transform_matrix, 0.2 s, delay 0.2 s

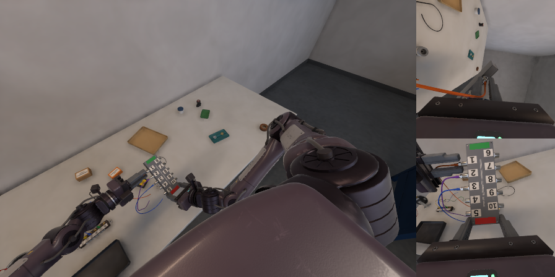R 401 -82 176, 75 36 -56, 30 -93 -21, 60. L 500 -7 261, 29 -93 -20, 11 -18 98, 14. Camera 117 -46 846, 50 -38 -78, -60 -80 0
right matrix: 0.592 0.298 0.749 0.401 0.012 -0.932 0.362 -0.082 0.806 -0.205 -0.556 0.176; gripper: 0.060
left matrix: 0.950 0.105 0.293 0.500 0.308 -0.181 -0.934 -0.007 -0.045 0.978 -0.204 0.261; gripper: 0.014

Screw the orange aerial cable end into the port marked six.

right matrix: 0.586 0.300 0.753 0.401 0.010 -0.932 0.363 -0.082 0.810 -0.205 -0.549 0.177; gripper: 0.050
left matrix: 0.632 -0.719 0.289 0.499 0.030 -0.350 -0.936 -0.008 0.775 0.600 -0.200 0.260
